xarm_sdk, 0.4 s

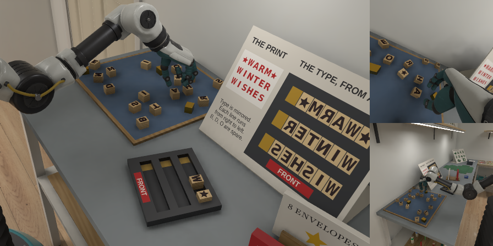R 648 -286 77, 0 0 -100, 86 -52 0, 29, tips 15 25 125, 23 69 126, 6 69 125, -10 40 66, -22 39 60. Base. Camera -40 -914 635, 61 52 -60, 68 -73 6
arm.set_servo_cartesian([647.7, -285.7, 76.9, 179.9, 0.0, 58.9])
arm.set_gripper_position(255)
arm.move_thumb(15.0, 24.9, 124.8)
arm.move_index(23.4, 68.5, 125.7)
arm.move_middle(6.3, 68.7, 125.4)
arm.move_ring(-9.9, 39.9, 65.6)
arm.move_little(-21.6, 39.2, 59.8)
base.move(0.0, 0.0, 0.0)

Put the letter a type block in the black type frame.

arm.set_servo_cartesian([649.6, -282.6, 76.5, 180.0, 0.1, 58.9])
arm.set_gripper_position(253)
arm.move_thumb(14.9, 25.0, 124.8)
arm.move_middle(6.3, 69.3, 125.4)
arm.move_ring(-9.9, 40.0, 64.9)
arm.move_little(-21.4, 39.3, 60.0)
base.move(-4.3, -27.4, 2.7)
